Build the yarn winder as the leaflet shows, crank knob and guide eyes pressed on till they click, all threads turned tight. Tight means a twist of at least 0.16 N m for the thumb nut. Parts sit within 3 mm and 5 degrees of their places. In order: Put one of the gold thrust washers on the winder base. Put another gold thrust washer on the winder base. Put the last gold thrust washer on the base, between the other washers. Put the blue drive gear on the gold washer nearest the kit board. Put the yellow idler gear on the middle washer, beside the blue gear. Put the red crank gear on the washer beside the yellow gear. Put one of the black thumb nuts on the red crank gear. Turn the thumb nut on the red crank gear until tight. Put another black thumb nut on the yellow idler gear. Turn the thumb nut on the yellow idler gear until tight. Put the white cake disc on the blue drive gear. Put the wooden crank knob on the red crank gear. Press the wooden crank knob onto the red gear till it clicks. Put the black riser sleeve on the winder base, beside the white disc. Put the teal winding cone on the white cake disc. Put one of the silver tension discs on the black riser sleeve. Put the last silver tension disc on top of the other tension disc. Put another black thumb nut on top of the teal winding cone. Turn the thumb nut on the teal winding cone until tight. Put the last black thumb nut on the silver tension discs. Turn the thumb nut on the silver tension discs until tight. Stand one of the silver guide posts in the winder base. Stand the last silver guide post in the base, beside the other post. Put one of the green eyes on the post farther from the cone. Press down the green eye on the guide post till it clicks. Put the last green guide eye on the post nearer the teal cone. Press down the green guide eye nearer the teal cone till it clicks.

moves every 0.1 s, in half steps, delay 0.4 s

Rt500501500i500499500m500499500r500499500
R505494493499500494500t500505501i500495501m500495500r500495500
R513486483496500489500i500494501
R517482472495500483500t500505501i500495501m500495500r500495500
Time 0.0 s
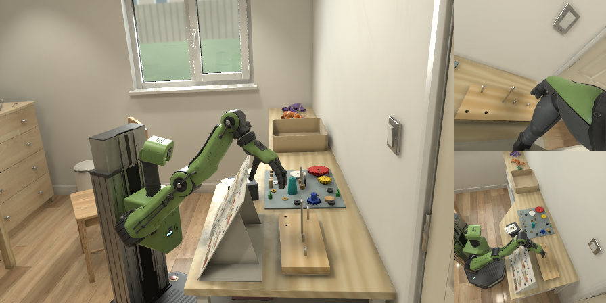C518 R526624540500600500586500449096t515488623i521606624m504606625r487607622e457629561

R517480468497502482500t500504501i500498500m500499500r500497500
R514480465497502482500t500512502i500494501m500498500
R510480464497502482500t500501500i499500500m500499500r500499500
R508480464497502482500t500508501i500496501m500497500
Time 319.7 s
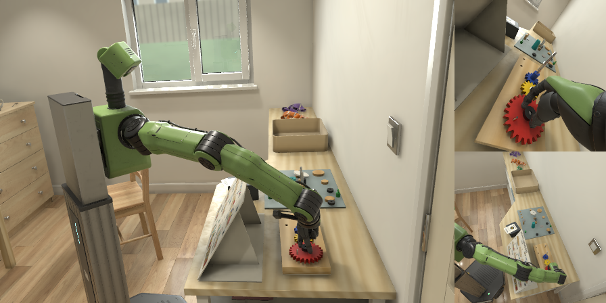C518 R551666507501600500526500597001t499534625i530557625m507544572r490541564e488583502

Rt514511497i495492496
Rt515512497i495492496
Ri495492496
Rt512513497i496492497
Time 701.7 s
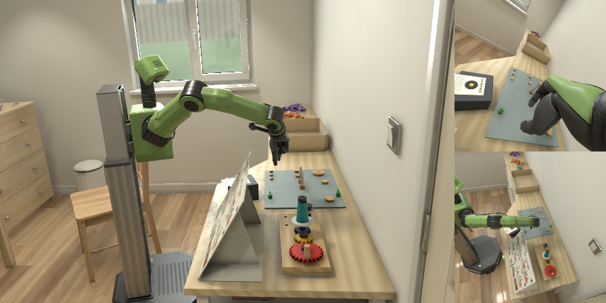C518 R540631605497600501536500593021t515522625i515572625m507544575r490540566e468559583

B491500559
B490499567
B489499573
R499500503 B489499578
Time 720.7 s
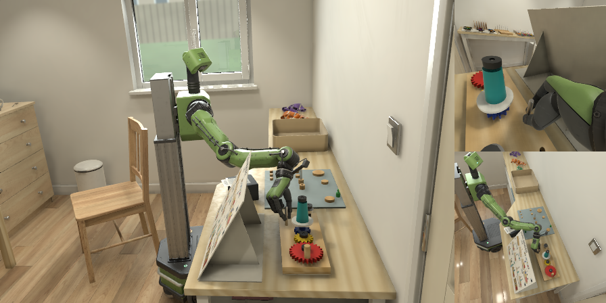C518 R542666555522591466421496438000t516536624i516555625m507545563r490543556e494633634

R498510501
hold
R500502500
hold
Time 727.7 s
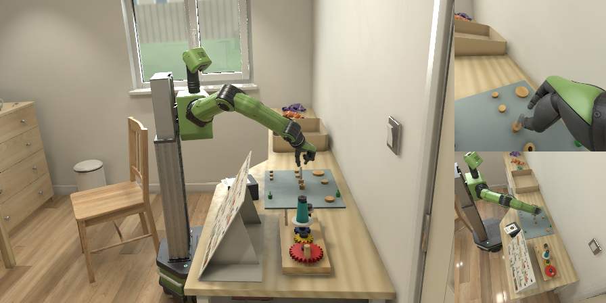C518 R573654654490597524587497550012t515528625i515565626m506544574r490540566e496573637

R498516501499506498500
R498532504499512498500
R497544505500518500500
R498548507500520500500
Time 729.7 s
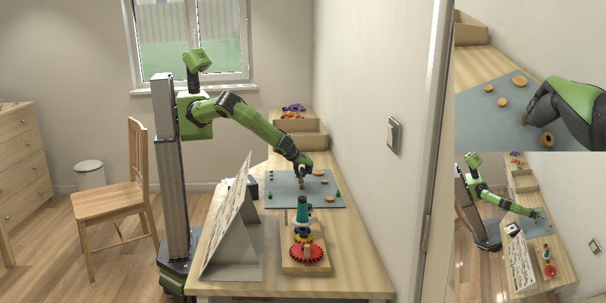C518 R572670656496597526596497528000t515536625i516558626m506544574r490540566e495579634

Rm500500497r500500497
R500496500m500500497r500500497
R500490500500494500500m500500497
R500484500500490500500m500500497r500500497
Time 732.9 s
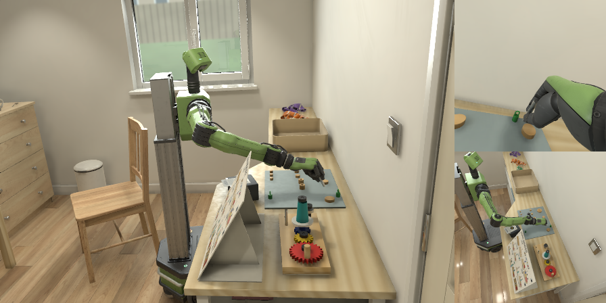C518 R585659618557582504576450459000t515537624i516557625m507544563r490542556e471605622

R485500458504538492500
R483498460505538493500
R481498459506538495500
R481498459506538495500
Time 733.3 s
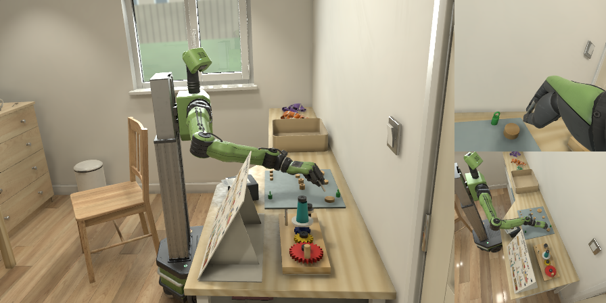C518 R583659608562578490558446439000t515537624i516557625m507544563r490542556e467616622

R482498461508538497500
R480498462509538498500
R479494463509538498500
R476492463510538500500
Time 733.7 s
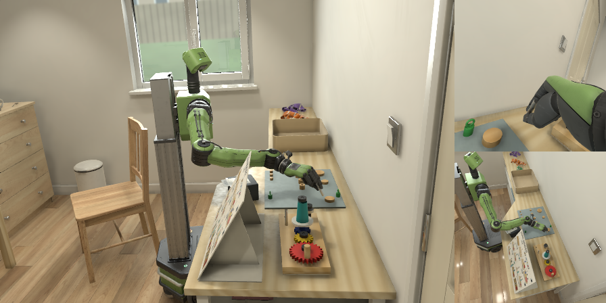C518 R579659599561576476537446424000t515537624i516557625m507544563r490542556e467626624

R474490464510538500500
R473490465511538501500
R472488468513538500500
R471490469514538502500
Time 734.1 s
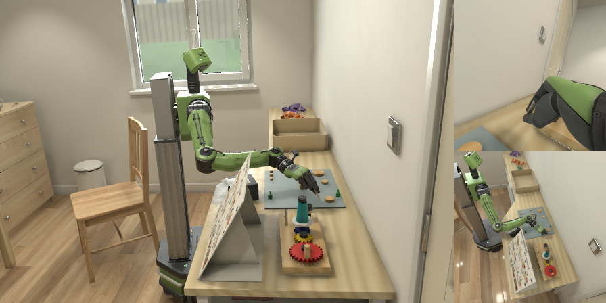C518 R574659590553577464512452413000t515537624i516557625m507544563r490542556e471637628

R469490471514536502500t503513495m500501499r500501500
R468488472514536502500
R466488476517536502500
R465490479517534502500
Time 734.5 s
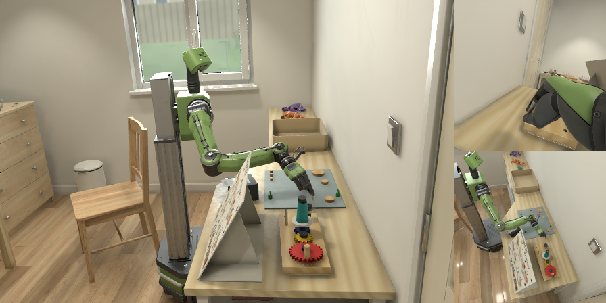C518 R569658583542581459488460409000t515537624i516557625m507544563r490542556e477640631

R467492480518534501500
R465494482518534501500
R464496483521534501500
R462496484520534502500
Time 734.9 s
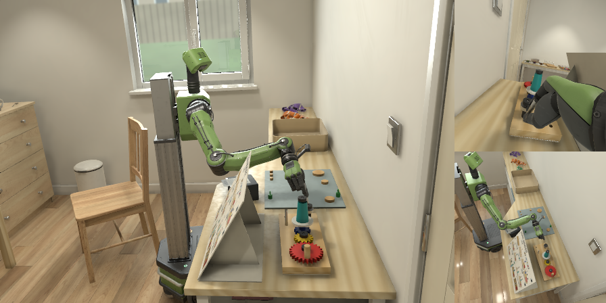C518 R563656578532586460468469410000t516537624i516557625m507546563r490543556e482640632

R460500485518534501500
R460504488518534501500
R459512489518534501500
R458518492518534501500
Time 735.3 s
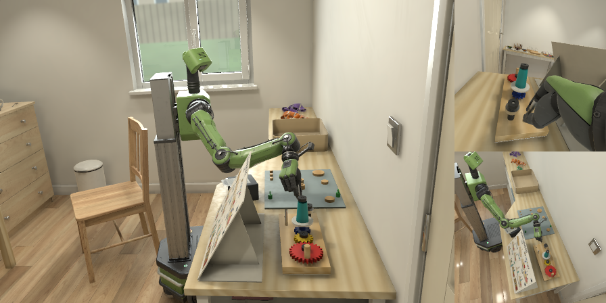C518 R555655575523591466448482417000t516537624i516557625m507546563r490543556e489638634

R464528493514528502500
R473530495507522502500
R484522500
R493508501
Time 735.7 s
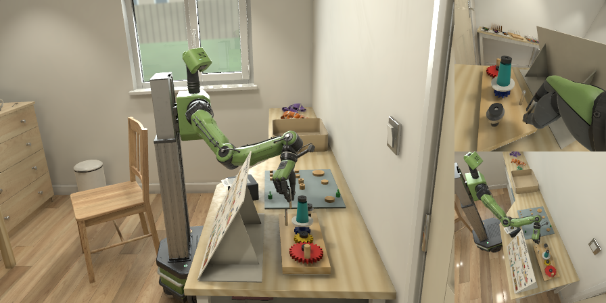C518 R547657572515595474429492430000t516537624i516557625m507546563r490543556e493635635

R498500501500500500500
hold
hold
R503500498500494503500
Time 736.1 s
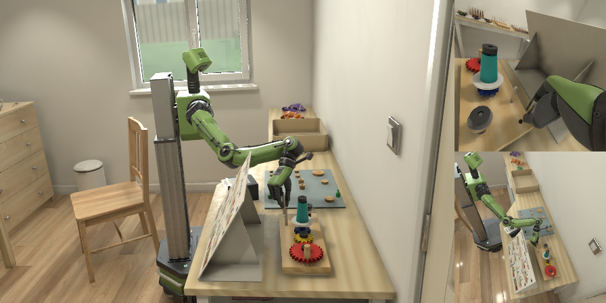C518 R542662572511597477421494439000t516537624i516557625m507546563r490543556e495635635

R505502496498486504500
R505502493497482505500
R505502493497484505500
R505504496498490504500
R502508499
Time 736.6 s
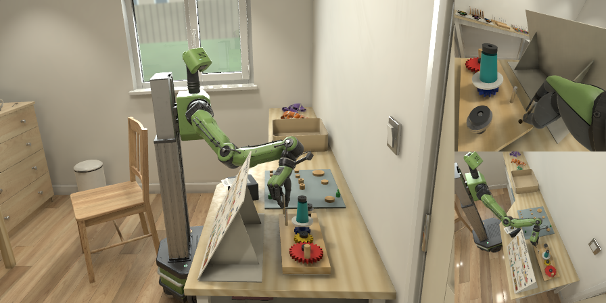C518 R543662571511597477423493437000t516537624i516557625m507546563r490543556e494635635

R500508500500500500500
R500506500t501512496
R501504502
R500504503
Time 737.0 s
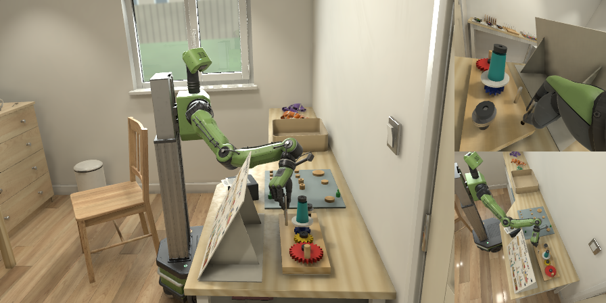C518 R543663570509597476429490431000t516537624i516557625m507546563r490543556e493635635

R498504501
R500506500
R500508500
R500512500
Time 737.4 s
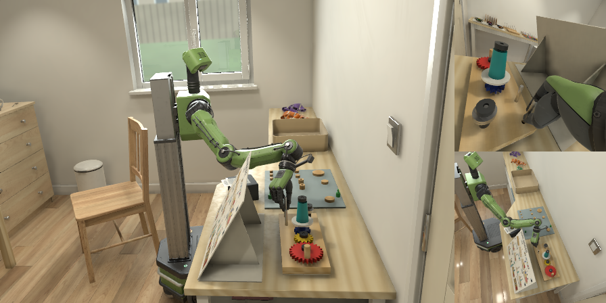C518 R543664570509597476429490431000t516537624i516557625m507546563r490543556e493636635

R500500500
hold
hold
hold
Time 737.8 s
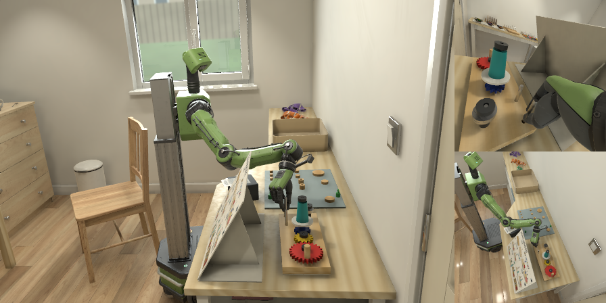C518 R543665570510597476429490431000t516537624i516557625m507546563r490543556e493636635

hold
hold
R499496498
R497492500
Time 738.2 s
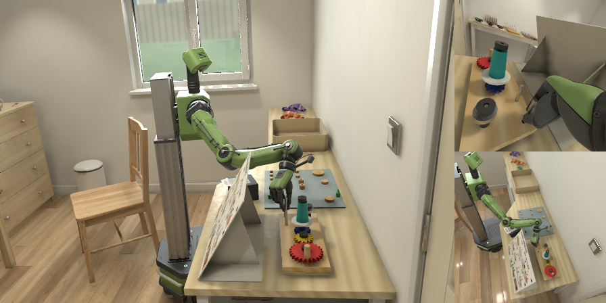C518 R543664570509597476429490431000t516537624i516557625m507546563r490543556e493636635

R500490500
R500488500
hold
hold
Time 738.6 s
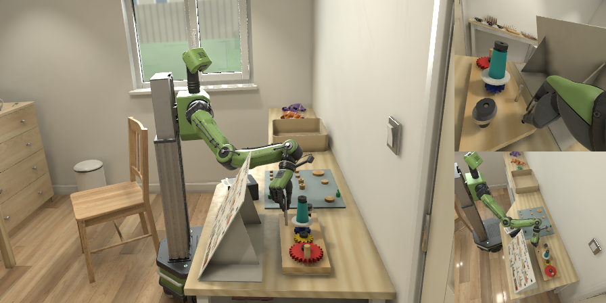C518 R543664570509597476429490431000t515537624i516557625m507546563r490543556e493636635

hold
R500500503500502500500
R500500500502506496500
R500502497505510493500
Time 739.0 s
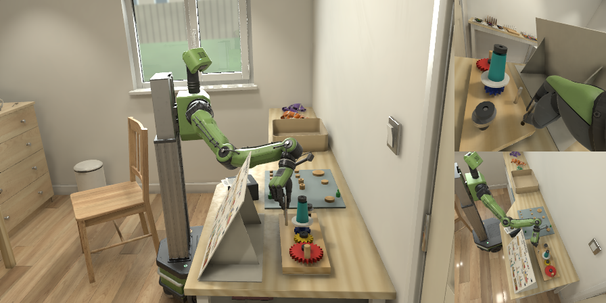C518 R543662570509597476429490431000t515537624i516557625m507546563r490543556e493635635

R500506497
R500508500502504499500
R498508501
R498506501
hold
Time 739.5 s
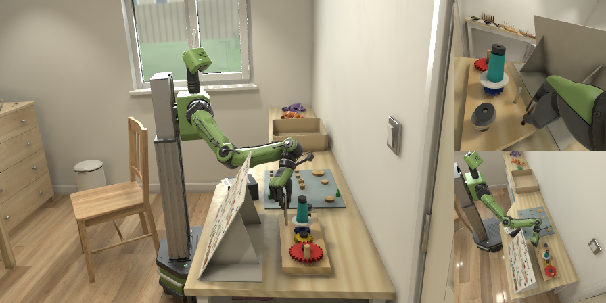C518 R543663570511597477426492433000t515537624i516557625m507546563r490543556e494635635

R501504502
R500506500
R500508500
R500500500
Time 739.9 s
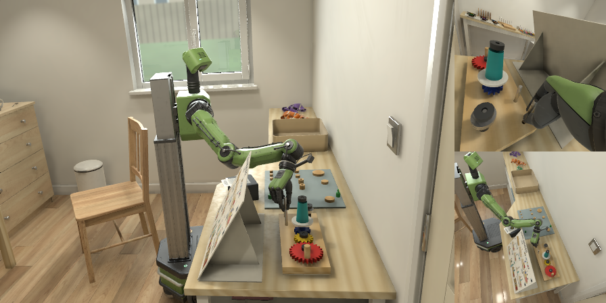C518 R543664570511597478425493434000t515537624i516557625m507546563r490543556e495635635

hold
hold
hold
hold
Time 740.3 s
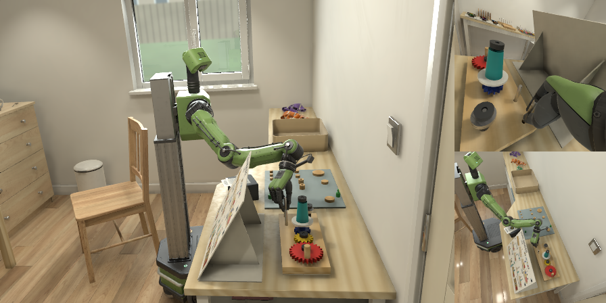C518 R543665570511597477425493435000t516537624i516557625m507546563r490543556e495635636

hold
R500496500
R500492500
R500490500
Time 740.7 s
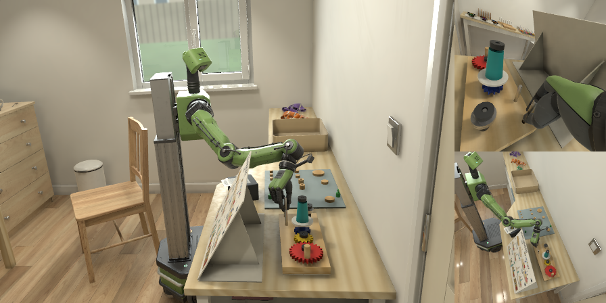C518 R543664570511597478425493434000t515537624i516557625m507546563r490543556e495635635

R500490500
Rt500512497i502486495
R500496500
hold
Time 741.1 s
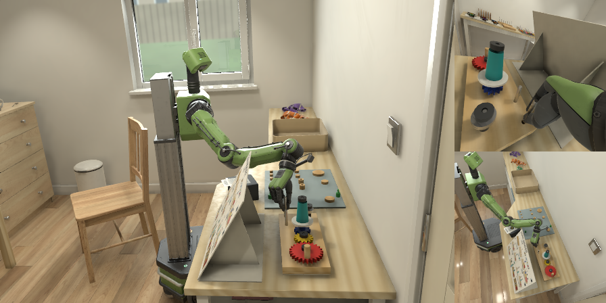C518 R543664570511597478425493434000t515537624i516557625m507546563r490543556e495635635

Rt502513495
R501500502500498500500
R503500500498494504500
R504502502497488505500
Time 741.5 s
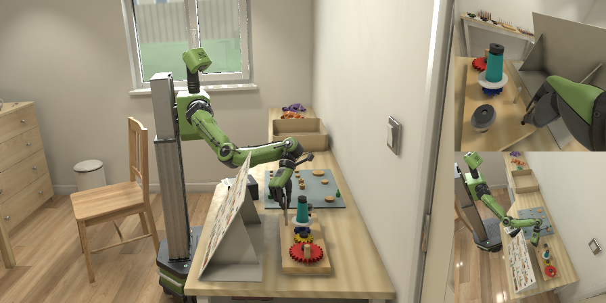C518 R543663570511597478425494434000t514536625i516556625m507545563r490543556e495634635

R503502500497490505500
R503504500
R501506502498498501500
R501508502
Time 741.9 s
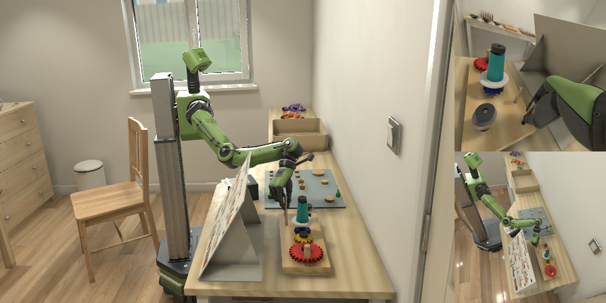C518 R543663570510597477427492432000t515537624i516556625m507545563r490543556e495635635

R500506500
R500504500
R498504501
R500506500
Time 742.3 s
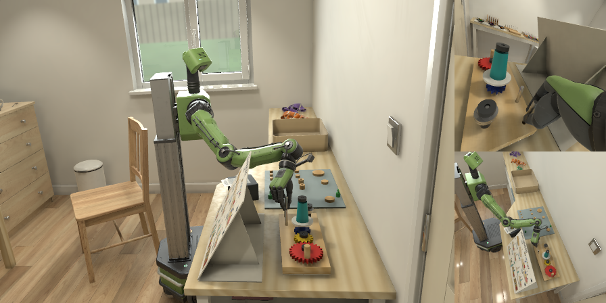C518 R544664570510597476430490429000t515537624i516556625m507545563r490543556e493636635

R500508500
R500510500
R500500500
hold
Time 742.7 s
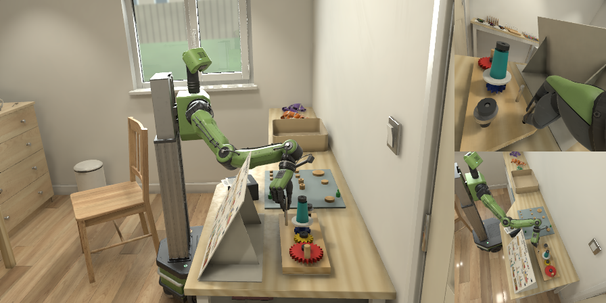C518 R544664570510597476430489430000t515537624i516556625m507545563r490543556e493636635

hold
hold
hold
hold
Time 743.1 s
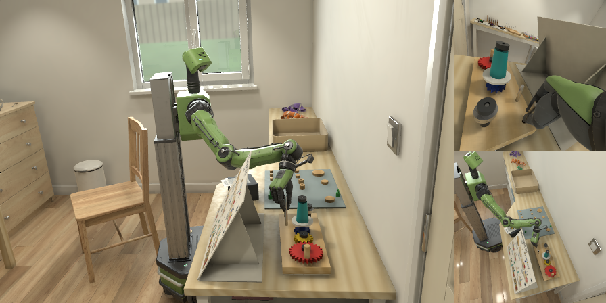C518 R544664570509597476430489430000t515537624i516556625m507545563r490543556e493636635

R500496500t502506499i501493498
R500492500i501494498m500499501r500500501
R500490500i501494498m500499502r500499502
R500488500t501507498
Rm500500502
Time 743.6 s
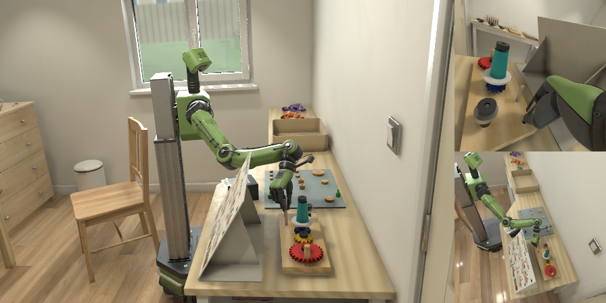C518 R544664570509597476430490430000t515537624i516556625m507545563r490543556e493636635

Rr500500501
hold
hold
R500500503
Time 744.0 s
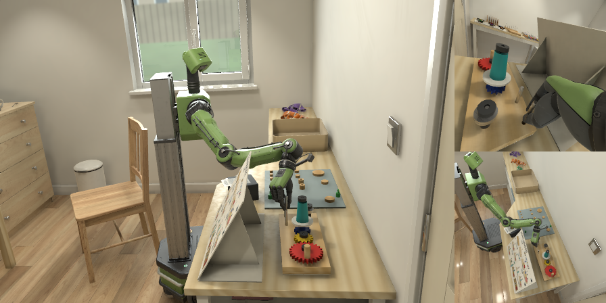C518 R544663570510597476430490430000t516536625i516556626m507544564r490542557e493635635

R497504502500502500500
R495506504500504500500
R497508502
R498506501
R500506500
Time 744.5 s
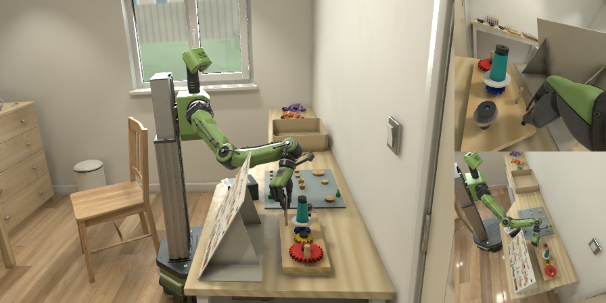C518 R544663570510597476430490430000t516536625i516557626m507545565r490542558e493635635

R500504500
R500506500
Rt499506498
R500500500i501493497
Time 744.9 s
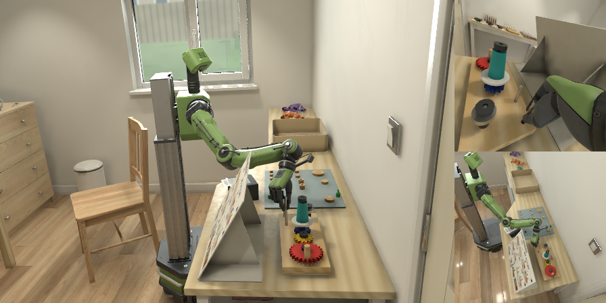C518 R543664570509597476428490431000t516536625i516557626m507545565r490542558e493636635

Rt499508498i501491497
Rt500508498m500500499r500500499
Ri501492498
hold
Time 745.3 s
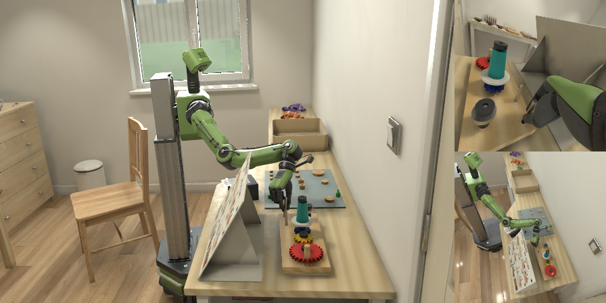C518 R543665570509597476428490431000t516537625i516557626m507545565r490542558e493636635

hold
hold
R500498500t501510497i502490496m500500499r500501499
R500494500t501511496i502489495
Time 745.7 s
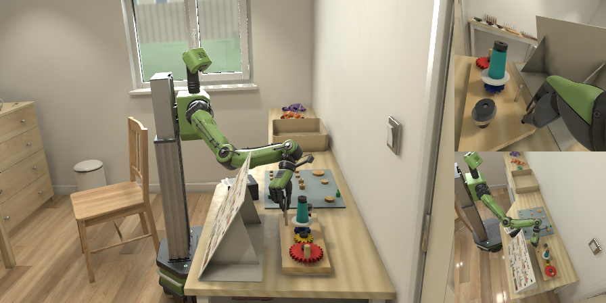C518 R543664570509597476429490431000t515536625i516556625m507545565r490542558e493636635

R500490500t500507498i501493498
R498488501t501506498i501495498
Ri501494498m500500501r500499501
Rm500500502
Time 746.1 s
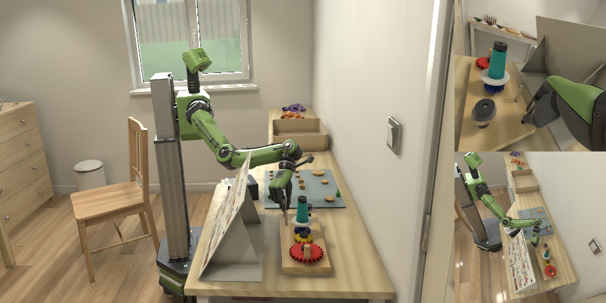C518 R543664570509597476429490431000t515536625i516556625m507545564r490543557e493636635

R500498500t500506498r500499502
hold
hold
hold
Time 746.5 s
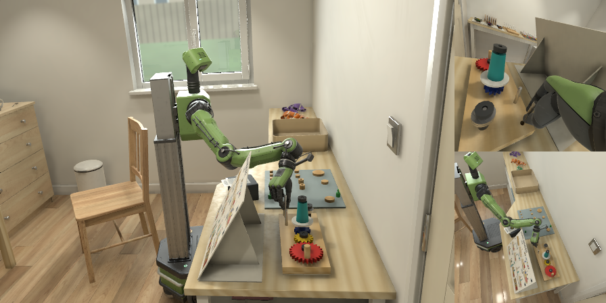C518 R543663570509597476429490431000t515536625i516556625m507545564r490543557e493635635

R501502502500498500500
R504504502501496502500
R504508502
R501508502500498500500
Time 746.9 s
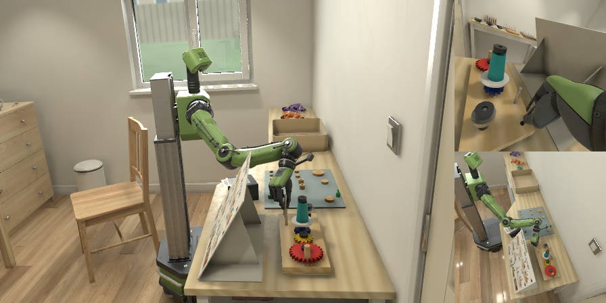C518 R543662570509597476429490431000t515536624i516556625m507545565r490542559e493635635

R501506502
R500504500
R500504500
R498504501
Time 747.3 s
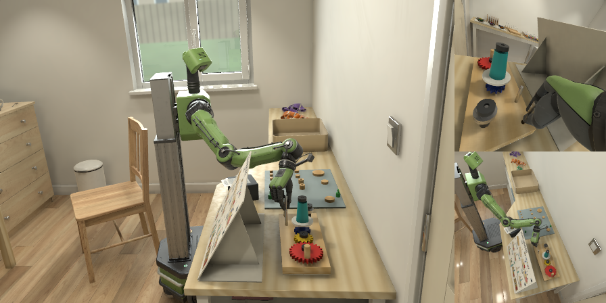C518 R544664570509597477430489430000t515536624i516556625m507545565r490542559e493636635

R498506501
R500508500500500500500t501507498
R500512500t501508498i501492498r500500499
R500498500t501509497i501491497m500500499r500501498
